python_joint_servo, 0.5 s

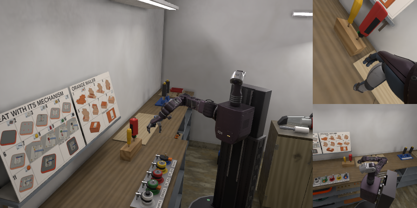R joints 104 109 -103 136 54 -76 65, 333 -415 100, 1 0 -100, 82 -57 0, 60, tips 13 3 104, 20 75 105, 5 76 106, -8 34 55, -18 33 50. Torso joints 558. Base. Camera 1326 761 817, -61 -72 -32, -77 64 4
arm.servo_j([1.819, 1.896, -1.803, 2.366, 0.938, -1.330, 1.141])
arm.gripper.move(0.060)
arm.move_thumb(0.013, 0.003, 0.104)
arm.move_index(0.020, 0.075, 0.105)
arm.move_middle(0.005, 0.076, 0.106)
arm.move_ring(-0.008, 0.034, 0.055)
arm.move_little(-0.018, 0.033, 0.050)
torso.move(0.558)
base.move(0.000, 0.000, 0.000)

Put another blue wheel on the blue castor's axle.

arm.servo_j([1.540, 2.168, -1.611, 2.214, 0.989, -1.140, 1.057])
